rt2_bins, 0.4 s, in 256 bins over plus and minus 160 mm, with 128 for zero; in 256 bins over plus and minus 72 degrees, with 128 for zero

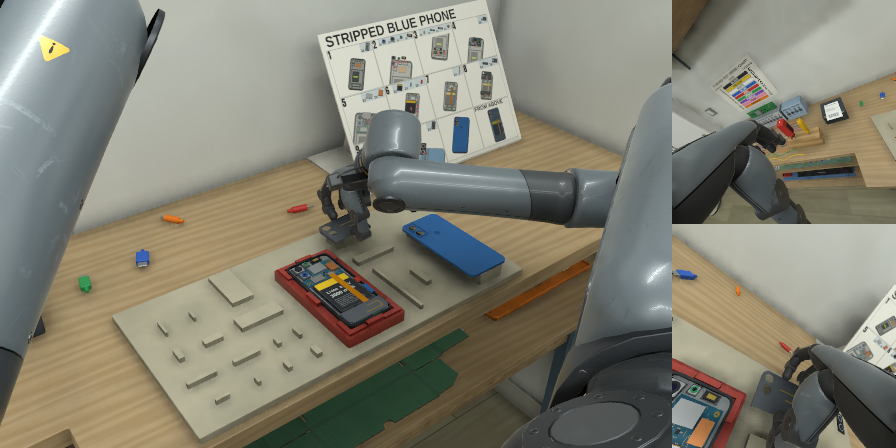R 513 -438 47, -1 -1 -100, 79 -61 -1, 26, tips 17 17 108, 27 75 109, 6 44 68, -13 41 60. L 517 194 407, 0 0 -100, -100 0 0, 96, tips 17 13 122, 29 -106 123, 6 -107 125, -18 -107 121. Base. Camera 125 413 662, 36 -76 -55, -90 -43 1

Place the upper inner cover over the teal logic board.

0 126 188 133 128 128 128 226 128 128 128 128 128 128 128 128 128 128 128 128 128 128 128 128 128 128 0 128 128 128 128 128 128 128 128 128 128 128 128 128 128 128
